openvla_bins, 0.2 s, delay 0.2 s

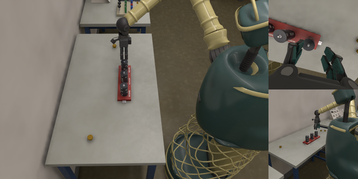R -70 -245 1495, -1 64 77, -3 -77 64, 66. Base. Camera 1153, 1 -64 -77

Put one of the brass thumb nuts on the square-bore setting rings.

124 105 159 128 128 129 151 128 128 128
